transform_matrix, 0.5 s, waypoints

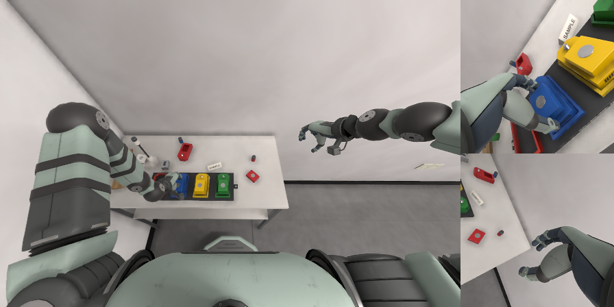R 450 -271 1132, 0 1 -100, 91 42 0, 43, tips 13 11 104, 20 67 106, 6 67 105, -8 34 55. L 408 251 860, -1 1 -100, -100 3 1, 67, tips 12 0 104, 20 -79 105, 5 -79 105, -8 -34 53. Base. Head 0 56. Camera 125 -1 1555, 56 0 -83, 0 -100 0
right matrix: -0.417 0.909 0.001 0.450 0.909 0.417 0.005 -0.271 0.004 0.003 -1.000 1.132; gripper: 0.043; thumb: 0.013 0.011 0.104; index: 0.020 0.067 0.106; middle: 0.006 0.067 0.105; ring: -0.008 0.034 0.055
left matrix: -0.030 -0.999 -0.011 0.408 -0.999 0.030 0.011 0.251 -0.011 0.011 -1.000 0.860; gripper: 0.067; thumb: 0.012 0.000 0.104; index: 0.020 -0.079 0.105; middle: 0.005 -0.079 0.105; ring: -0.008 -0.034 0.053
base: 0.000 0.000 0.000
head: -0.002 0.978

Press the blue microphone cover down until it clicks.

right matrix: -0.417 0.909 0.001 0.450 0.909 0.417 0.004 -0.271 0.003 0.003 -1.000 1.132; gripper: 0.044; ring: -0.008 0.034 0.056
left matrix: -0.030 -1.000 -0.004 0.390 -0.999 0.030 0.011 0.251 -0.011 0.004 -1.000 0.883; gripper: 0.066; thumb: 0.012 0.001 0.104; middle: 0.005 -0.078 0.105; ring: -0.008 -0.034 0.055
